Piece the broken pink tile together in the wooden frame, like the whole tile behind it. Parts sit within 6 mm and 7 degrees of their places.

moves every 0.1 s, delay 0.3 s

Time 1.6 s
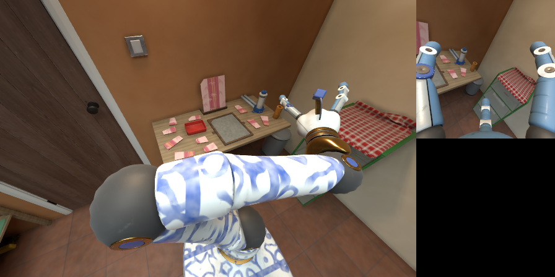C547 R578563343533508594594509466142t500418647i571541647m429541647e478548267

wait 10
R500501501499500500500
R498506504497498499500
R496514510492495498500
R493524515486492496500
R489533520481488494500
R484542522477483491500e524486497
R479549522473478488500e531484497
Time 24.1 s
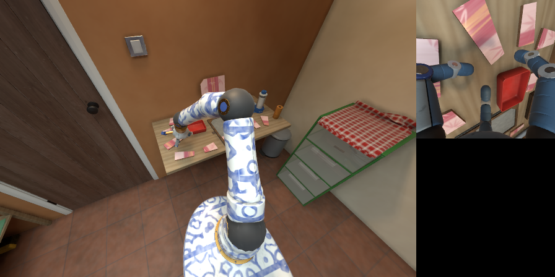C547 R454662398480592535525470592061t500472632i550529647m475514632e518556331

R496506500494499498500
hold
hold
hold
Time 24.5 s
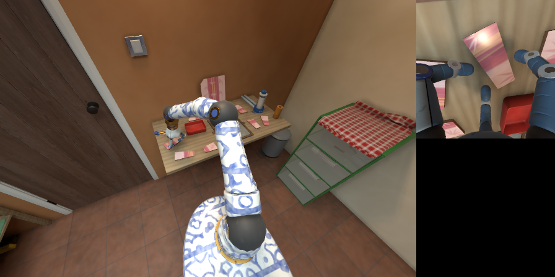C547 R446669397489599510518492598061t500472632i550529647m475514632e512573344

hold
R501504502
R501509503
R501511502
R501511500
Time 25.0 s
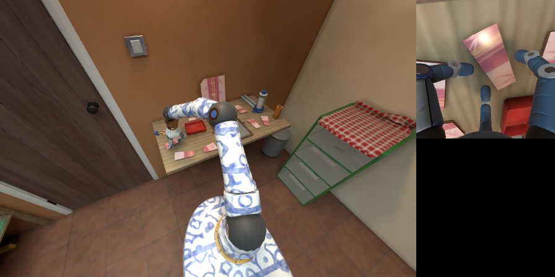C547 R446669397488599510519493598061t500472632i550529647m475514632e512574345

R500508500
R500506500
hold
hold
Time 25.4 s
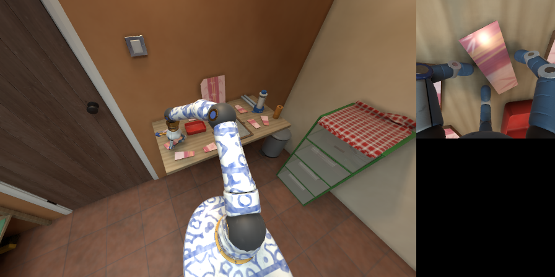C547 R447674398488599510519493598061t500472632i550529647m475514632e511576346

hold
Ri485492500
hold
Ri486492500
Ri486491498
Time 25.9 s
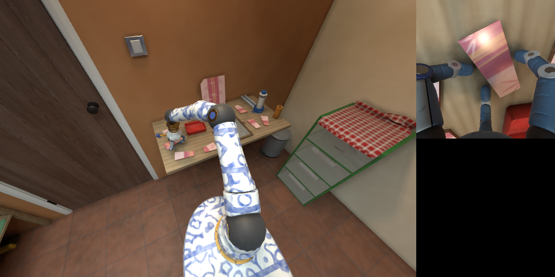C547 R447675398488599510519493598061t500472632i550529647m475514632e511577346

Ri486491498
hold
R500501500i488492498
Rt500502499m502502500
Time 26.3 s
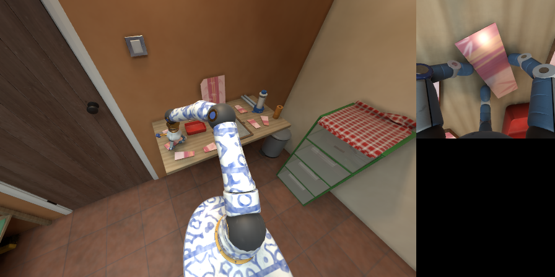C547 R446675398488599510519492598054t500471633i541524647m475514632e511577346

hold
Ri489492498
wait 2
R500496500
R501490500501500500500
R503481500504500501500
R506474500508501503500
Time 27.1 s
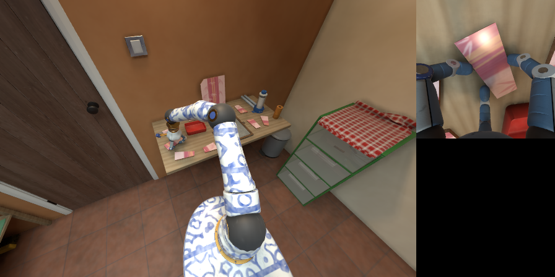C547 R446675398488599510519492598054t500470633i539523647m474513632e511577346

R515471501512502505500e519466480
R525472503516503506500e522461473
R537478505517505505500e520461468
R546485505516506504500
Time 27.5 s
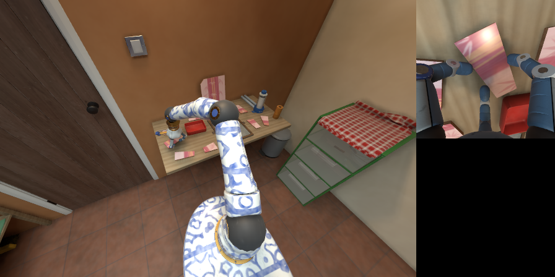C547 R448668398486598516519487597054t500470633i539523647m474513633e513571342

R554492507512506503500
R559497509508507501500
R561500510505507498500
R560500510502507496500
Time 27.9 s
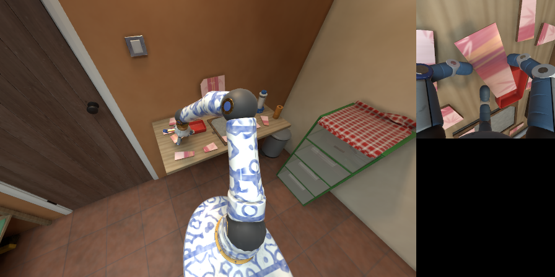C547 R459659401481591536526469591054t500470633i539523647m474513633e521555330

R560499510501507496500e522497495
R560499511500507497500
R561499511500508497500
R560500511501508496500
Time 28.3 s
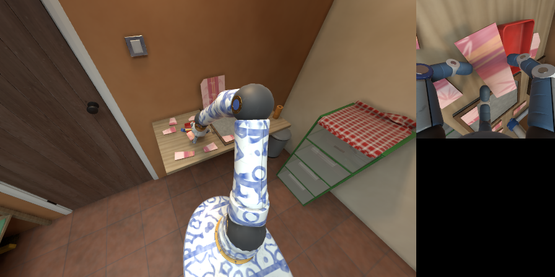C547 R487658405486587548535459584054t500470633i539523647m474513633e527549323

R560500510501507496500
R560499510500507496500
R561499510500508496500
R559500511500507497500e525507501
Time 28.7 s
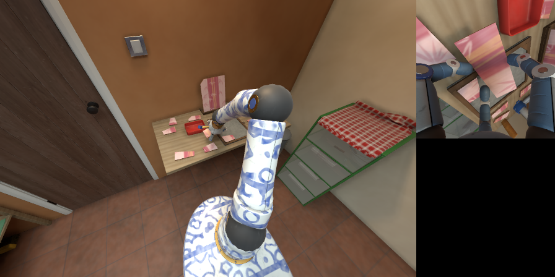C547 R512658410495587550542457580054t500470633i539523647m474513633e536549322

R555504510496506499500e538516504
R552509510490506502500e546526509
R542517510482504505500
R531521509477502508500
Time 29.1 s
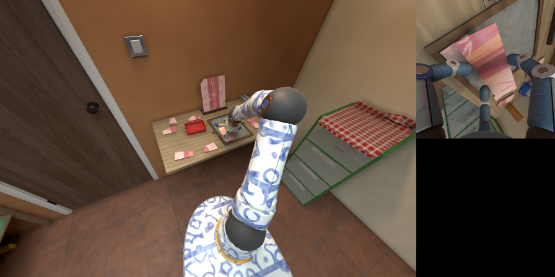C547 R538658414504587550548455575054t500470633i539523647m474513633e546551322

R519519506480501508500
R510512502486501506500
R504505500
R501502500498500501500
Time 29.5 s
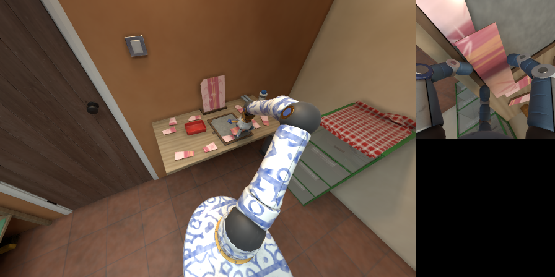C547 R556665418501596528554476580054t500470633i539523647m474513633e564566329

hold
hold
hold
R499501500500500499500
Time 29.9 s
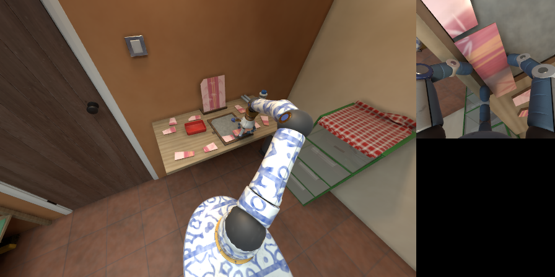C547 R559668418496599515556490582054t500470633i539523647m474513633e567574334

R499504499500500498500
R499505499500500498500
R500505499
R500505499
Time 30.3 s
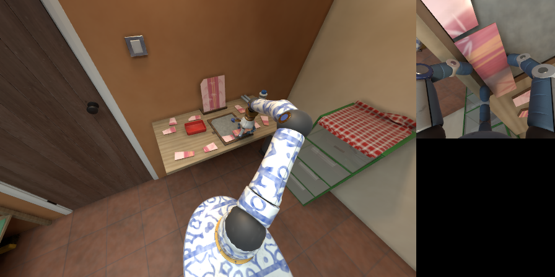C547 R558669418496599515556490582054t500470633i539523647m474513633e567574334

R499504499
R497502499
R497501499499500500500
R499503500498500501500
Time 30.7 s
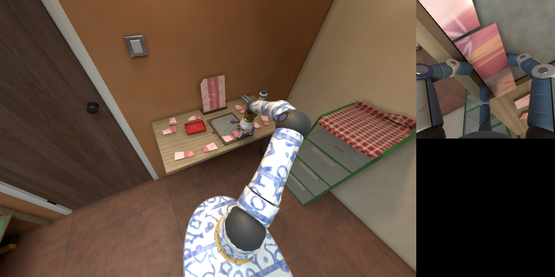C547 R558671418498599515556489582054t500470633i539523647m474513633e566575335

R501504500497500502500
R502503498498501502500
R503500497
R503500497500501500500
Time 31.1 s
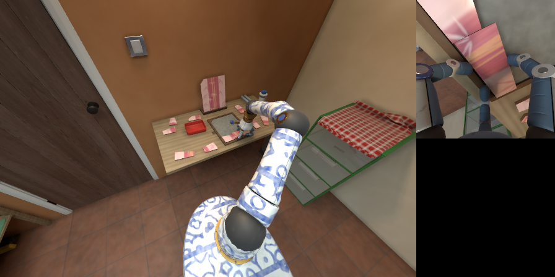C547 R557673417497599513556491583054t500470633i539523647m474513633e566576335

hold
hold
Ri498499500
Ri515508500
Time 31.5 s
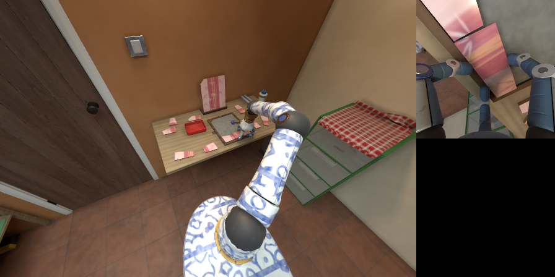C547 R558673417496599512557493582054t500470633i540523647m474513633e567576335

hold
Ri515509499
Ri505503499
Ri498499500
Ri495497500
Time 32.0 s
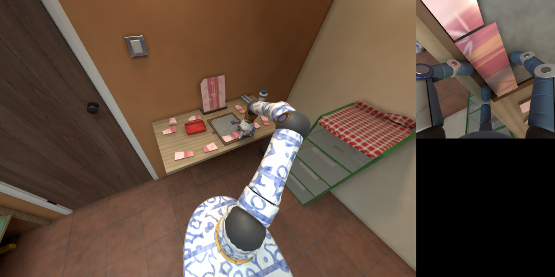C547 R558673416496599512557493582060t500472632i549528648m476515633e567576335

hold
hold
Ri498499500
hold
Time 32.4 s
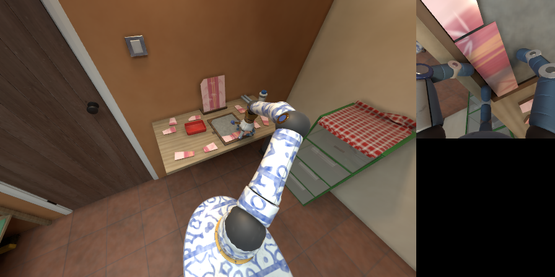C547 R558673417496599512557493582062t500472632i552530647m476515633e567576335

hold
R500491500
R499481500502500499500
R497473499507498497500
R493472496512495494500i501501500
R486475493518489490500e489460471
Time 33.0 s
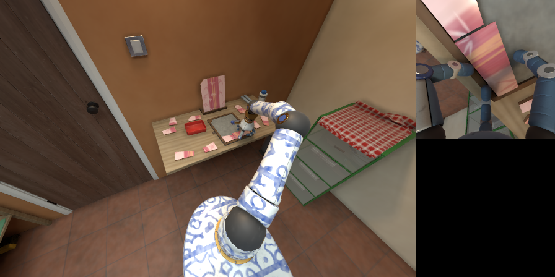C547 R558673416496599512557493582060t500472632i549528647m476515633e566576335

R476482489521481487500
R464490485518472484500
R454496482513465482500
R447499480506461482500
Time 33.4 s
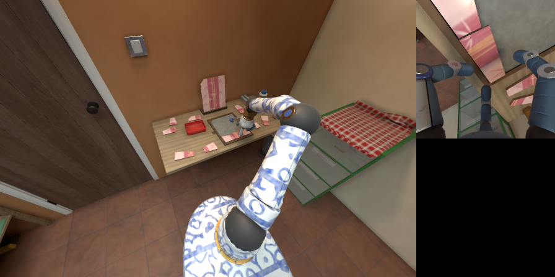C547 R556661416503596528549474583060t500472632i550529647m476515633e563563326

R443500478501458483500
R441501479498457483500e488494496
R441501479498457483500e492497498
R442501479499458483500e491498500
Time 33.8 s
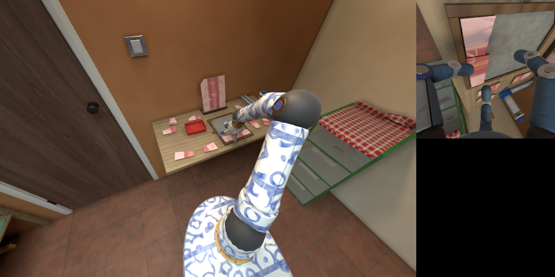C547 R541658410506587549506451587060t500472632i550529647m476515633e549549319

R442500479501458484500e490498502
R442500479501457484500
R442501479501457484500
R441503479498457484500
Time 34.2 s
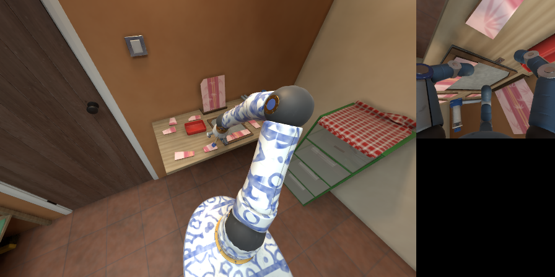C547 R513658400496587549436461566060t500472632i550529647m476515633e543547317

R441506480493457484500
R445512484485457483500e504540546
R450517487476458483500e496556558
R459519489471465486500e483563557
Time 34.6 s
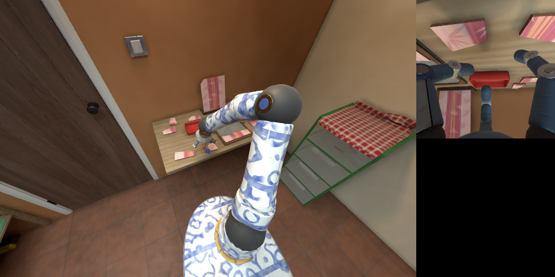C547 R491658392489588546405477520060t500472632i550529647m476515633e539548321

R468518491471472489500
R481514494478482493500
R491510497486490496500
R498504499494496498500
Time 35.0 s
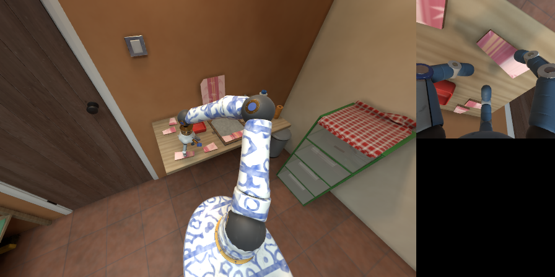C547 R469664385492599515407497464060t500472632i550529647m476515633e536568342

R500501500
hold
hold
hold
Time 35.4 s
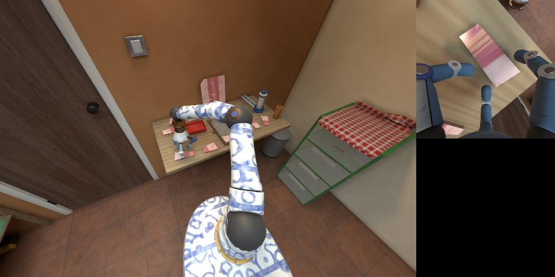C547 R462670381501599485417493445060t500472632i550529647m476515633e527582350

hold
R500504501
R500509502499500500500
R500512501
R500511500
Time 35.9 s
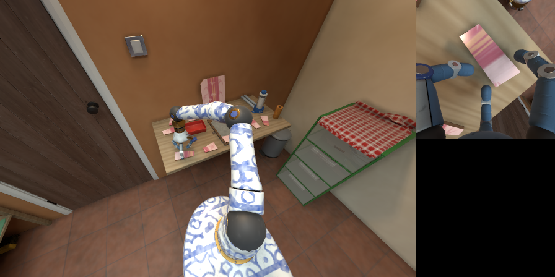C547 R462669382501599485417493445060t500472632i550529647m476515633e527582350

R500508500
R500506500
hold
hold
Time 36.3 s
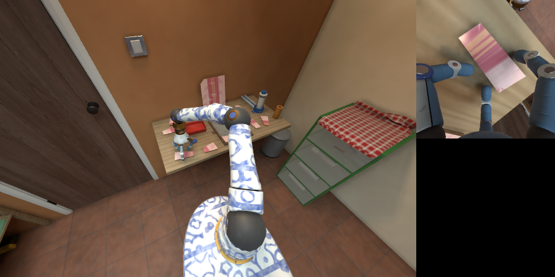C547 R462674382502599484417492445060t500472632i550529647m476515633e526584351

Ri500500499
hold
Ri491495500
Ri486492500
hold
Ri486492499
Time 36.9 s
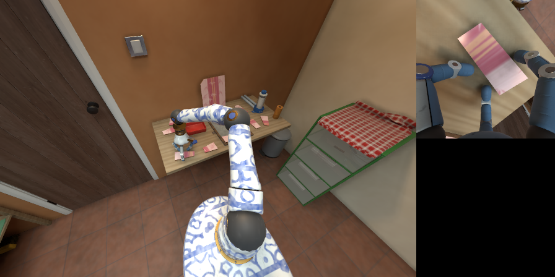C547 R462675382501599484417492445060t500472632i550529646m476515633e526585351

Ri486492498
Ri486492498
Ri486492498
hold
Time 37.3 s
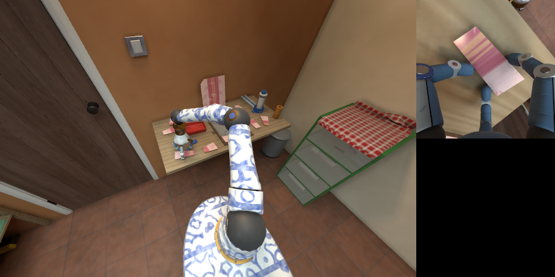C547 R462675382501599484417492445053t500472632i541523647m475515633e526585351

hold
Ri486492497
Rt500502499
hold
hold
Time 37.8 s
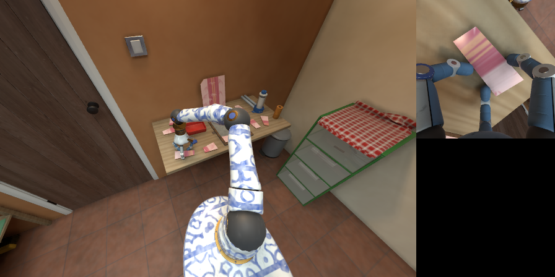C547 R462675382501599484417492445053t500471632i539522647m475514633e526585352

R500496501501500500500
R501490501502500501500
R503482500507502502500
R506475501512506504500
R514471505520514507500e528457473
R524472510525522510500
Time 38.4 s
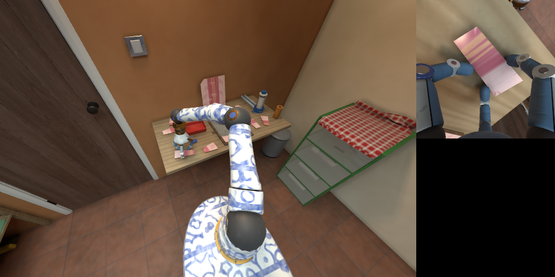C547 R462673382501599485417492445053t500471632i538523646m474513633e527584351

R536478514526532513500
R543485518524539516500
R549492522517543518500e502462458
R553496525510544519500e500478473
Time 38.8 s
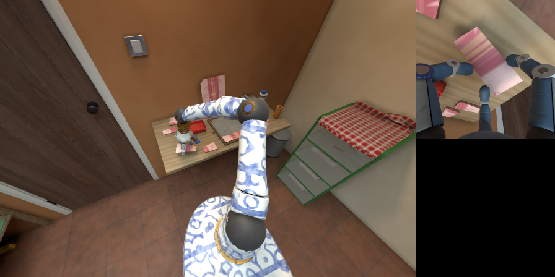C547 R467662385491599513408497460053t500471632i538523646m474513633e537566340

R556499529503545519500
R556499529500545518500
R556499529498545517500
R555499529499545518500
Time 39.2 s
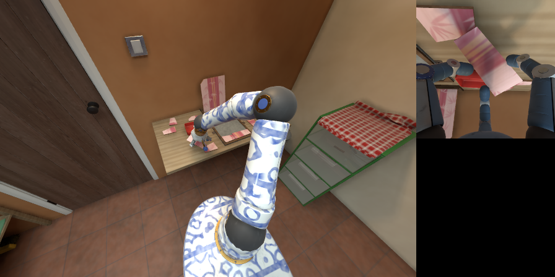C547 R487658395486588545404477516053t500471632i538523646m474513633e540550323

R556500530500544518500e513507505
R556499530501544518500e514509507
R556499529501544519500
R554500528501543519500
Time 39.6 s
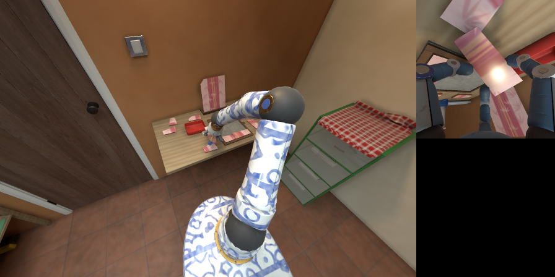C547 R511658408495587549442457569053t500471632i538523646m474513633e543550322

R551504528497541519500
R547509526490539518500
R538515522481532516500
R528519518474524514500
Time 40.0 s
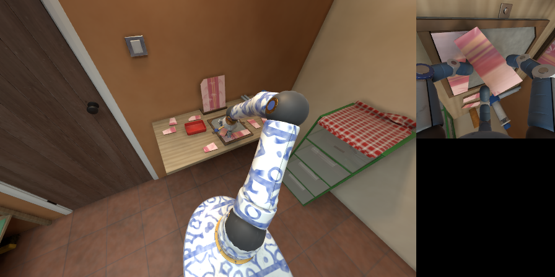C547 R534658420503586550507450586053t500471632i538523646m474513633e549555326

R517517512476516511500
R509512507482509506500
R505505503491504502500
hold
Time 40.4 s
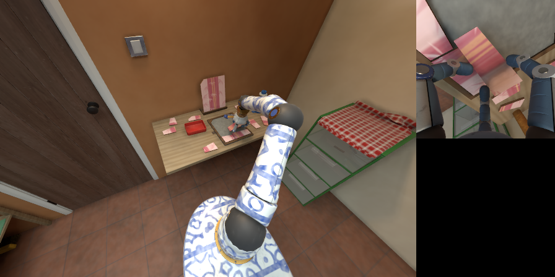C547 R551665429501597525557479580053t500471632i538523646m474513633e559574338

R501499500500500500500
hold
hold
hold
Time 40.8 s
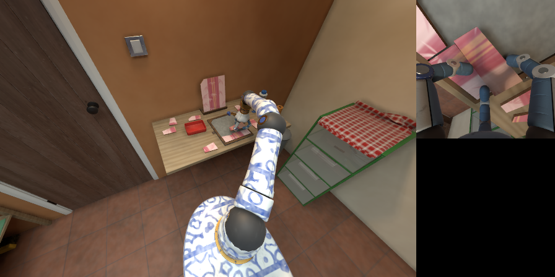C547 R554669430497600508564496577053t500471632i538523646m474513633e557586346

R501501500500499499500
R501503501500498498500
R500505501500498498500
R500505501
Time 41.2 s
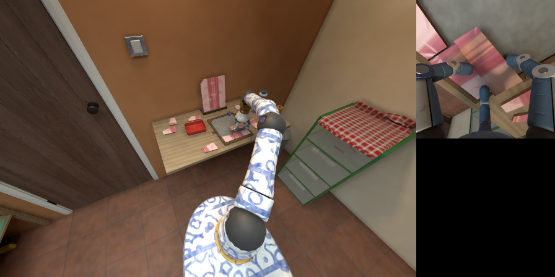C547 R554669430497600508564496577053t500471632i538523646m474513633e557587346

R500505500
R500505500
R500505500
R501504499
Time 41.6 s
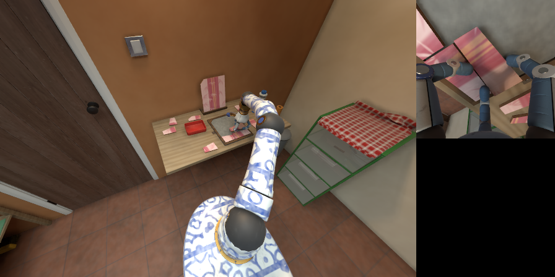C547 R554671430499600507562495578053t500471632i538523646m474513633e556588347

R503502497500501500500
R504500496e507500497
R503500497500501500500e506501498
Re502500499
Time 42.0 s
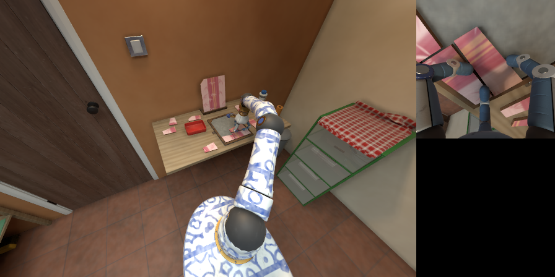C547 R554673430499600507562495578053t500471632i538523646m474513633e556588347

hold
hold
Ri515508500
hold
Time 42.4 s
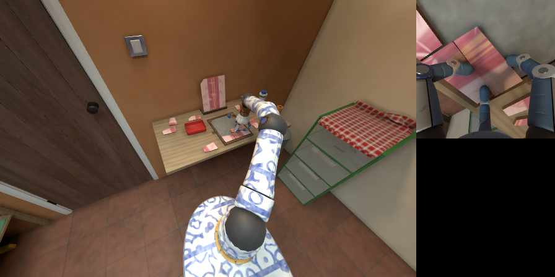C547 R555673429499600508563495577053t500471632i538523646m474513633e558588346

Ri515508499
Ri512507499
Ri503502500
R500500500i499500500
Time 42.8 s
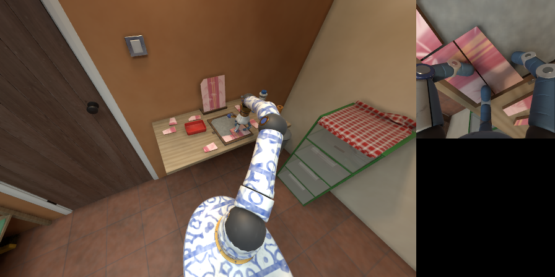C547 R555673429499600508563495577059t500473631i549528647m476515633e558588346

Ri497498500
Ri497498500
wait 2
R500490500
R500479500502500500500
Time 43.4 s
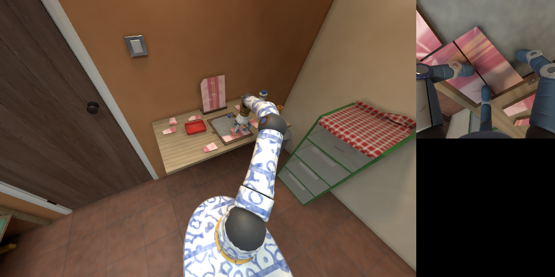C547 R555673429499600507563495577062t500473631i553531646m476515633e558588346

R497471498506499499500
R493468494511496497500
R485469487518491494500
R474475478523485491500
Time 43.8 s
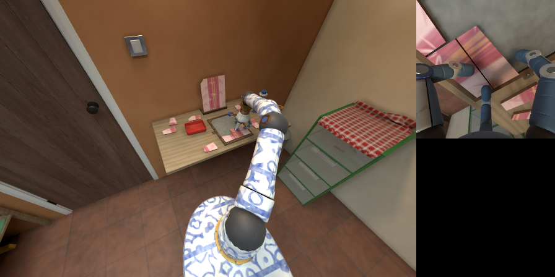C547 R555669429499600509563494577061t500473631i552530646m476515633e558585345

R461484469522478489500e484443456
R451493462517473488500
R447499460509470489500
R448501460503471490500
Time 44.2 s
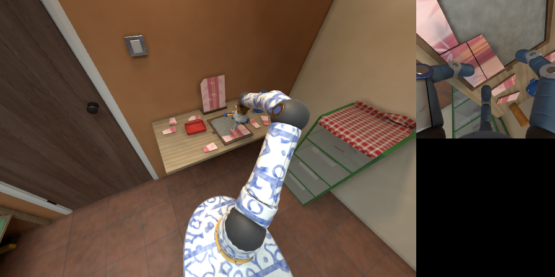C547 R547655424505593537548465581061t500473631i552530646m476515633e557564331

R457501467500475491500
R467501476499481493500
R479502485498488496500
R489502492498494498500
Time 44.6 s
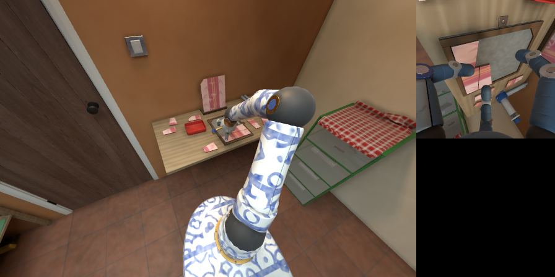C547 R526654408501586550506450586061t500473631i552530646m476515633e545548318

R495501497499497500500
hold
hold
hold
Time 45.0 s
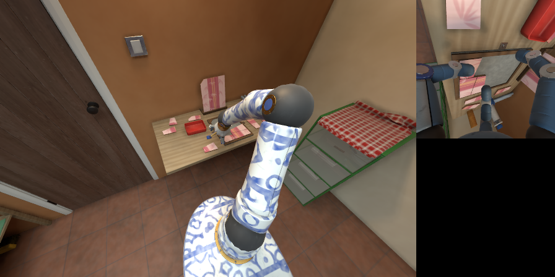C547 R518654402498587549489451587061t500473631i552530646m476515633e541545315

B502498500
B507494500
B514487500
B521480500
